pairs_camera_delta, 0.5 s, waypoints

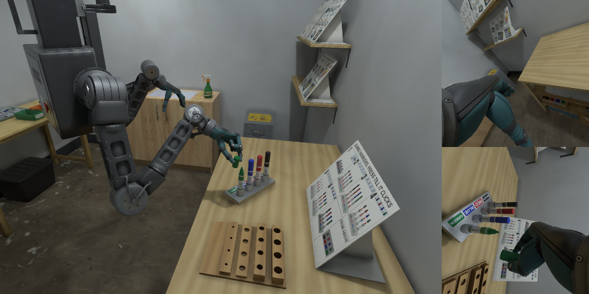R 57 45 929, 38 88 -29, 84 -20 50, 8, tips 15 30 124, 15 61 125, 6 45 63, -10 42 56. L -238 -203 1294, -2 90 44, -76 28 -59, 96, tips 15 12 123, 21 -106 124, 4 -106 125, -13 -107 122. Camera 669, 2 -90 -44

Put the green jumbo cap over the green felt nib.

R: position x=+23 y=-10 z=+48 rotation rx=-5.9 ry=-24.7 rz=-20.5 grip=-8 thumb thumb_x=+1 thumb_y=+14 thumb_z=-5 index index_x=+2 index_y=-14 index_z=-5 middle middle_x=+0 middle_y=+0 middle_z=+0 ring ring_x=+0 ring_y=+0 ring_z=+0 | L: position x=+0 y=+0 z=+0 rotation rx=+0.0 ry=-0.3 rz=-0.1
